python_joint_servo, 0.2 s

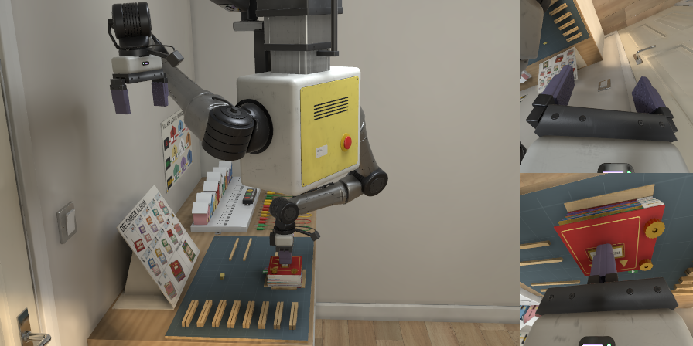R joints 2 44 -62 125 19 -86 34, 207 -193 73, 2 -4 -100, -54 84 -4, 0. L joints 113 -12 46 137 36 101 40, 140 390 670, -3 -2 -100, -1 100 -1, 94. Torso joints 651. Base. Camera -829 1178 855, 61 -74 -27, -78 -63 -3
right.servo_j([0.038, 0.776, -1.078, 2.173, 0.339, -1.506, 0.592])
right.gripper.move(0.000)
left.servo_j([1.972, -0.215, 0.796, 2.393, 0.627, 1.759, 0.702])
left.gripper.move(0.094)
torso.move(0.651)
base.move(0.000, 0.000, 0.000)

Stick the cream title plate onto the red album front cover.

right.servo_j([0.038, 0.777, -1.077, 2.177, 0.340, -1.511, 0.594])
left.servo_j([1.973, -0.215, 0.795, 2.391, 0.626, 1.760, 0.703])
